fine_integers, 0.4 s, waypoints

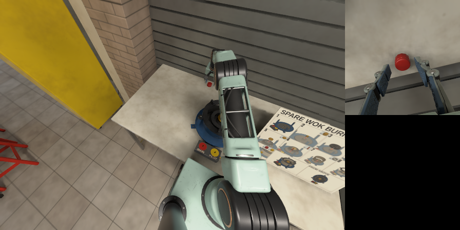R 740 254 39, 30 -1 -95, 0 100 -1, 58. Base. Camera -21 168 710, 45 25 -86, 49 -87 0
73981,25359,3938,-2,28322,-125,5784,0,0,0

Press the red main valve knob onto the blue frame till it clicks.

74012,25376,3142,1,28344,11,5854,0,-42,2
